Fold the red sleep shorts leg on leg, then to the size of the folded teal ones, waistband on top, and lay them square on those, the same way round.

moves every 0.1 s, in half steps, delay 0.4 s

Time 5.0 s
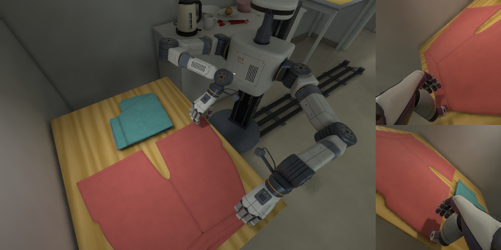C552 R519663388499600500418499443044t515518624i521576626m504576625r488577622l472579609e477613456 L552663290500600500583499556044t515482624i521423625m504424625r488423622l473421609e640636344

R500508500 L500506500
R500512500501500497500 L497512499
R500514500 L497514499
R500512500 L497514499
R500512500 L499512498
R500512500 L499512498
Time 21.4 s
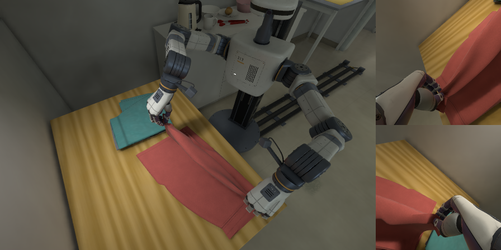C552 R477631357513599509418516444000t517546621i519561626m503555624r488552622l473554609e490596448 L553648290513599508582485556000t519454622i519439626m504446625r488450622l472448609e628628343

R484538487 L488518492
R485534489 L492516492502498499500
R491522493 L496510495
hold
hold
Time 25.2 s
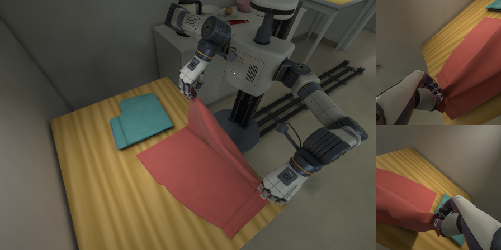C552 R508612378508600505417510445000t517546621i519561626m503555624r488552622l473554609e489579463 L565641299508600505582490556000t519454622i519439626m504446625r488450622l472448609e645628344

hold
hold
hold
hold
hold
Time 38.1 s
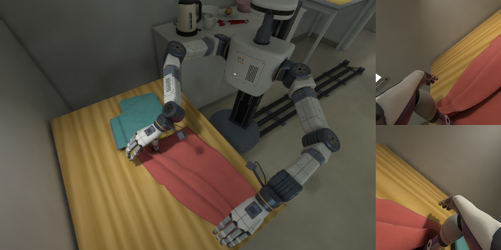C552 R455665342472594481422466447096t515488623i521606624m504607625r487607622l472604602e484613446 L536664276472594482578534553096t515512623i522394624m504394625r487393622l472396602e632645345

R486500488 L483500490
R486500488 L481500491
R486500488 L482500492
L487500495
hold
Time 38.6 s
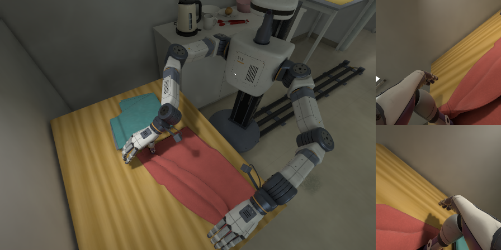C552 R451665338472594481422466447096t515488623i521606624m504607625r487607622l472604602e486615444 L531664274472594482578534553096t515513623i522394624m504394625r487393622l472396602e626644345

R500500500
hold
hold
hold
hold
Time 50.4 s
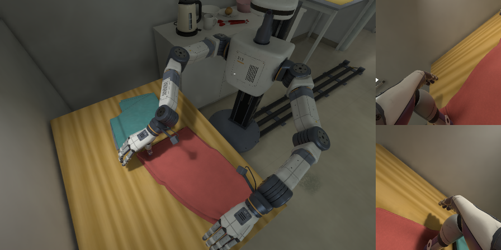C552 R449664336472594481422466447096t515488623i521606624m504607625r487607622l472604602e488616442 L528664273472594482578534553096t515513623i522394624m504394625r487393622l472396602e622643345

R504466500i500499500m500499500r500499500 L523456525505488491500t500498501i500502501m500502500r500502500l500502501
R507464501503498497500 L531456533507482491500
R510462504503496497500t500502500i500499500m500498500r500498500l500499501 L538458538509476490500t500497501i499503501m500503500r500503500l500502501
R513462505504494494500 L545460546512470488500
R515462505504494494500t500503501i500498501m500497500r500498500l500498501 L548464554512468488500t500496500i500503500m500504500r500504500l500501501e533470497
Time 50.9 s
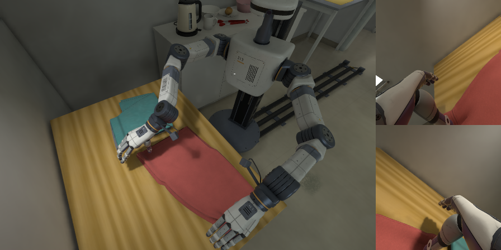C552 R449658337473594481422467447096t515488623i521606624m504607625r487607622l472604602e488613442 L530654275474595482577531555096t516512623i522395624m504395625r487394622l472396602e624638344

R519462503504492494500r500498500 L552468556512466488500t499493502i500503501m500502501l500502501
R521462504504490494500t500503501i500496501m500496500r500497500l500498501 L554472556513466490500t499497500i500503500m500503500r500503500l500501500
R524464505506488493500 L551476555514468492500t500494501i500503501l500502501
R524466505506488493500t500502500i500498500m500499500r500497500 L549478555512468493500t500499499i500502499m500503499r500502500l500499500
R524468505506490493500t500507501i500498500m500498500l500498501 L545482555510470494500t500492502i500504501m500502500l500502501
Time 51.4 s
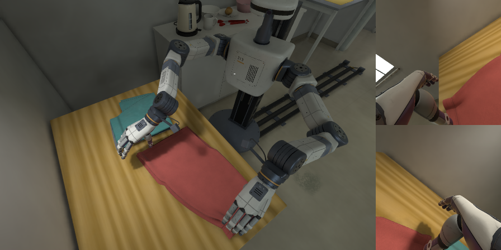C552 R452649338478596483423472443096t515490624i521604625m504604625r487604622l472602603e488608444 L541643286487598485564519574092t515507624i521399625m504399625r487399622l472398604e634631343

R523470503504490494500t500503500i500498500m500497500r500497500l500501500 L545484555508472494500t500502498i500501499r500502500l501500500
R523472503505490496500t500507502i500496501m500496501l500498501 L542486554509474496500t500504499m500502501l500503501
R522474502505490496500t500500499i500498500r500497500l499500500 L541486552509474496500t500495500i500504500m500504500r500502500l500503501
R522478502505490496500t500505500i500498500m500498500l500497502 L539488551509474496500t500500499i500501500m500501500l500500501e512486502
R523478499505490496500t500499499i500499499m500498500r500498500l500501500 L536490550507476497500t500495501i500503501m500501500l500501501e512488502
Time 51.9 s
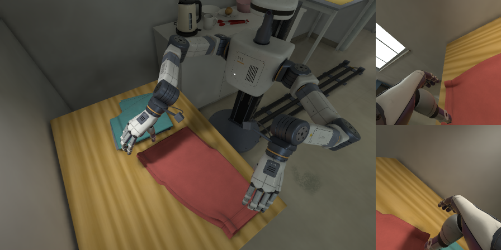C552 R458641339483597485427478436090t515495625i521599626m504600625r487600622l472600604e488605445 L552638298495600491545510589082t515501626i521403626m504403625r487402622l472400605e639629344

R523482499503492497500t500506501i500496501m500497500l500497501 L533494547506478498500t500503499i500499500r500501500e512490502
R521484498503492497500t500499500i500499500m500499500r500498500l500498501 L529496544506480498500i500498500e514484503
R519486499503492497500t500502500r500499500l500498501 L525498539504482498500t500497500i500501500m500501500e517474504
R515488500503494497500t500507500i500497500m500498500 L523498534504484498500t500501500i500498500m501500500e519472505
R511494500t500514500i500494501m500496500 L515498520t500494501i500502500m500502500
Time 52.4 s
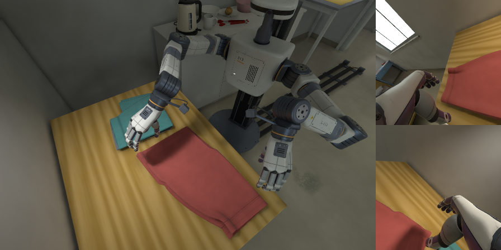C552 R463635339488599488432483429080t515501625i521595626m504596625r487596621l472599605e489601446 L562635311499600497524504597079t515499625i521406626m504405625r487404622l472402606e643627344

Rt500495499i500501499m500501500 Lt500503500i500498500m500499500
Rm500502500 Lt500496500i500501500m500501500
Ri500504499 L498500501t500491500i500504500m500503500
R500500500 Lt501482500i500509501m500505500
R499500503 L498500501t500506499i500499499m500498500
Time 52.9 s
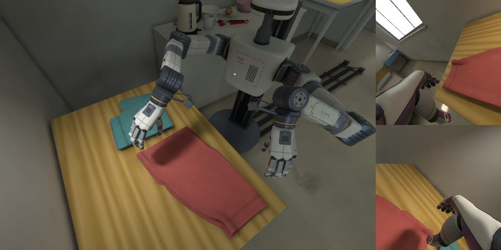C552 R468632339491599489435486425067t516509625i521591626m504592625r488595621l472596607e490600445 L569635320500600499510501600078t515499625i521405626m504406625r487404622l472404607e647622345

R497500503 L496500500 B500500501
R492500508 L492500501 B500500503
R489500509500502500500 L488500503500502500500m500499500 B500500505
R486500512 L484500504500504500500 B500500507
R483500516500504500500 L480500504 B500500509
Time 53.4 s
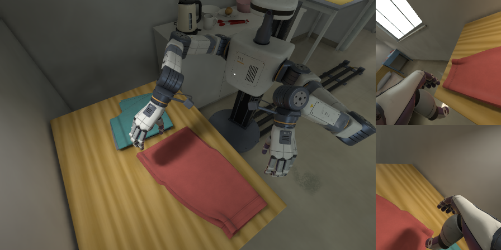C552 R468632339491599489435486425080t515499624i521594625m504594625r488595621l472596607e490600446 L569635320500600500510500599069t515492625i521409626m504408625r487404622l472404607e646622345

R479500522500504500500 L476500506500504500500 B500500510
R475500523500506500500 L472500505500504500500 B500500512
R470500528500506500500 L468500507500506500500 B500500513
R471500529500506500500 L466500508500506500500 B500500515
R468498533500506500500 L463502509501508502500 B500500516
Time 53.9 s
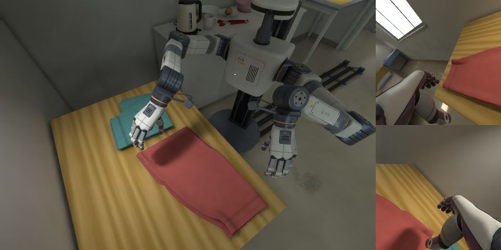C552 R468632339491599489435486425080t515499624i521594625m504594625r488595621l472596607e488600446 L569635320500600500510500600079t515500624i521406625m504406625r487404622l472404607e647622345

R466498534500508500500 L460500508501508502500 B500500518
R462498538500508500500 L456500510500508500500 B500500519
R458500539500508500500e474490537 L453500511500508500500 B500500520
R457502542500508500500 L449500513500508500500 B500500521
R456502544500510500500 L448500511500510500500 B500500522
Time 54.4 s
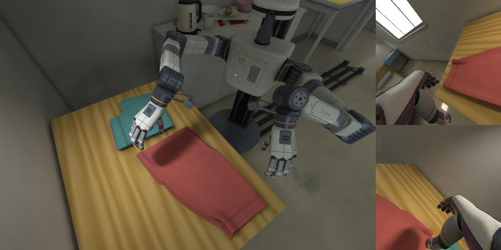C552 R468632339491599489435486425080t515499624i521594625m504594625r488595621l472596607e485599446 L569635320500600500510500600079t515500624i521406625m504406625r487404622l472404607e647622347

R455500547500510500500 L448502511500510500500 B500500523
R453498548500510500500 L446500512500510500500 B500500524
R451500549500510500500 L443500513500510500500 B500500524
R451500549500510500500 L443498513498510501500 B500500525
R449500549502510499500 L441500514498510501500e456490499 B500500525
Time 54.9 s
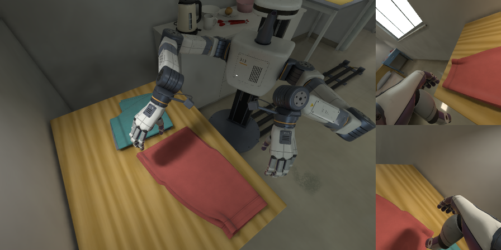C552 R468632339491599489436486425080t515499624i521594625m504594625r488595621l472596607e481598446 L569635320500600500510500600079t515500624i521406625m504406625r487404622l472404607e647621349

R447500550502512499500 L441500514500512500500 B500500526
R448500552500512500500 L441500514500512500500 B500500525
R448500552500510500500 L440500512500512500500 B500500526
R448500552500510500500 L440500512500510500500 B500500526
R449500549500510500500 L441500514500510500500 B500500526
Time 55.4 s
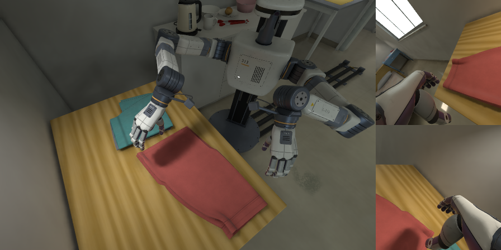C552 R468632339491599489436486425080t515499624i521594625m504594625r488595621l472596607e476598445 L569635320500600499509501600079t515500624i521406625m504406625r487404622l472404607e648619353

R451500549500512500500 L443500513500510500500 B500500525
R451500549500512500500 L443500513500510500500 B500500525
R453500548500510500500 L444500512501510502500 B500500524
R452500546500510500500 L446500512501510502500e464490502 B500500523
R452500546500510500500 L446500512498510501500 B500500522
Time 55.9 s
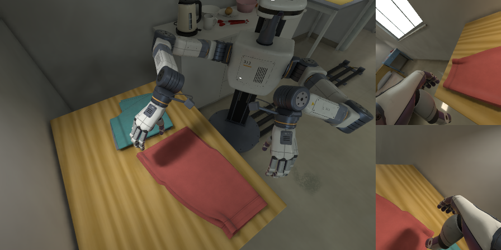C552 R468632339491599489436486425080t515499624i521594625m504594625r488595621l472596607e473598444 L569635320500600500509500600079t515500624i521406625m504406625r487404622l472404607e648618356

R455500543502508499500 L448500511498510501500 B500500522
R459500541502508499500 L451500512500510500500 B500500521
R462500538500508500500e484500535 L456500508500508500500 B500500520
R463500537500508500500 L458500509500508500500 B500500518
R464500534500508500500 L460500508500506500500 B500500517
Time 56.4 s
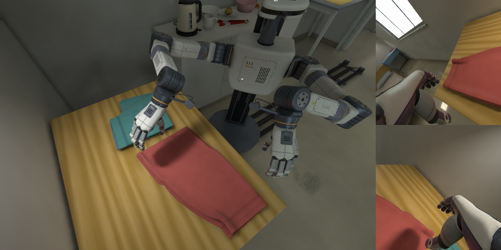C552 R468632339491599489435486425080t515499624i521594625m504594625r488595621l472596607e469600443 L569635320500600500509500600079t515500624i521406625m504406625r487404622l472404607e648617361

R467500531 L463500509500506500500 B500500516
R472502527500506500500 L466500508500506500500 B500500514
R473500524500506500500 L472500505500506500500 B500500512
R477500523 L474500504 B500500511
R480500519500504500500 L478500505500504500500 B500500510
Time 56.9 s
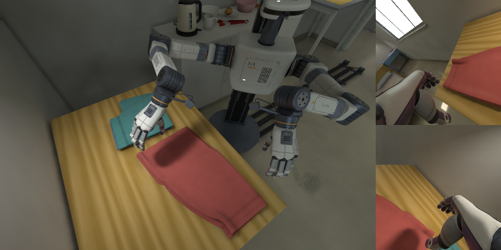C552 R468632339491599489436486425080t515499624i521594625m504594625r488595621l472596607e468601443 L569635320500600500509500600079t515500624i521406625m504406625r487404622l472404607e648616364

R485500515 L482500503 B500500508
R488500512501504502500 L486500504 B500500506
R490500508 L490500502500502500500 B500500504
R495500504 B500500503
hold
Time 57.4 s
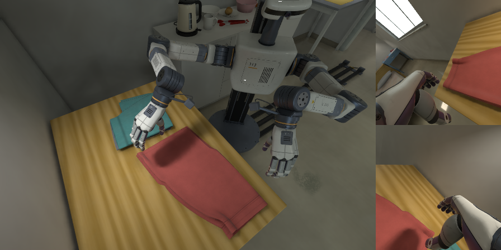C552 R468632338492599489436486425080t515499624i521594625m504594625r488595621l472596607e467602442 L569635320500600500509500600079t515500624i521406625m504406625r487404622l472404607e647616367

R500500500
hold
L498500501
hold
hold
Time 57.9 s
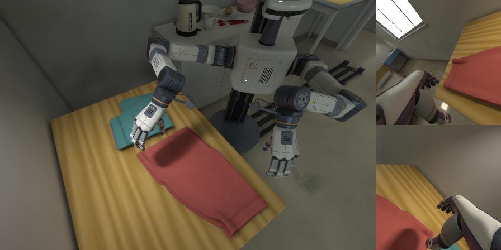C552 R469632338491599489436486425080t515499624i521594625m504594625r488595621l472596607e466603442 L570635320500600500509500600079t515500624i521406625m504406625r487404622l472404607e647616367

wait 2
R502502499
R507504497500498496500
R517508495499494492500
R527512493500490489500
R536514492500488485500e501498497
R543516489500488480500e503496497
R551518487499486477500e501500497
R560520488497484473500e501502497
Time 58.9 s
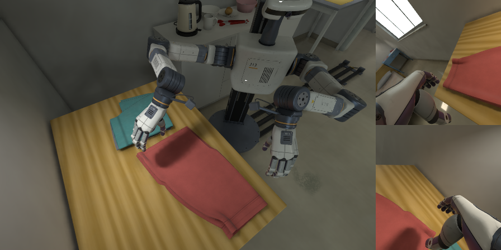C552 R470633338493599489437487424080t515499624i521594625m504594625r488595621l472596607e466603441 L569635320500600500509500600079t515500624i521406625m504406625r487404622l472404607e647616367

R568518487498482468500e501502497
R577514487496480465500e502500495
R583512487495480461500e500504496
R588508487495482457500e500504496
R590502488493484451500e501504493
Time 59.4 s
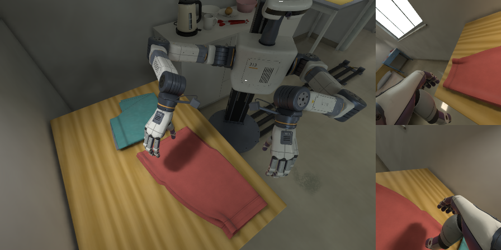C552 R484637335514598489445498416080t515499624i521594625m504594625r488595621l472596607e467603440 L569635320500600500509500600079t515500624i521406625m504406625r487404622l472404607e647616367

R592492488491486447500e501504493
R590482488490488446500e501506493
R587472485491492441500e502506490
R580464484492496438500e502506490
R570458480491502437500e502506490
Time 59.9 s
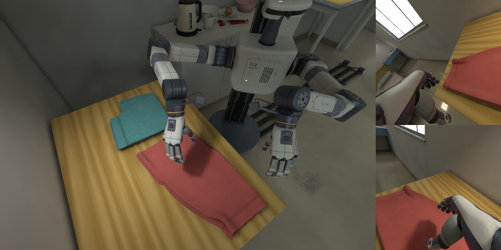C552 R506639332548587489460510409080t515499624i521594625m504594625r488595621l472596607e467604439 L569635320500600500509500600079t515500624i521406625m504406625r487404622l472404607e647616367

R557452476490508435500e501510491
R544448471492514434500e502506490
R527446465494520433500e502506490
R509450459498526432500e502506490
R495456457503532429500e502508490
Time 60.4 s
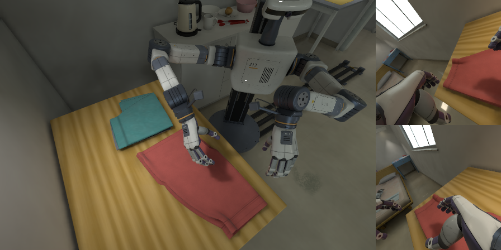C552 R527629328584552486472520406080t515499624i521594625m504594625r488595621l472596607e468605437 L569635320500600500509500600079t515500624i521406625m504406625r487404622l472404607e647616367

R484462452510536426500e505506487
R478470453520540422500e506506484
R476482454530542416500e508500484
R475494456539544406500e511496480
R477512460545544401500e515492479
